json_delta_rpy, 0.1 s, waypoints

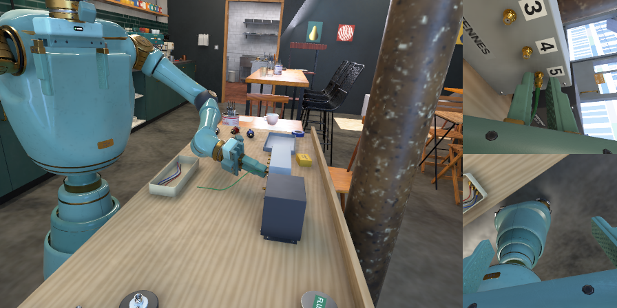R 385 -223 1162, 0 0 -100, 0 -100 0, 110. L 657 127 922, 98 -2 -19, 15 -48 86, 16. Base. Camera 948 -590 1255, -45 82 -35, 87 50 5

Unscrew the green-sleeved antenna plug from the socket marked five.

{"right": {"position": {"x": 0.0, "y": -0.4, "z": 0.1}, "rotation": {"roll": 0.0, "pitch": 0.2, "yaw": 0.0}}, "left": {"position": {"x": -0.7, "y": 0.1, "z": -1.7}, "rotation": {"roll": -2.1, "pitch": -0.2, "yaw": 0.6}}, "base": {"forward": 0.1, "left": -0.1, "turn_left": 0.0}}
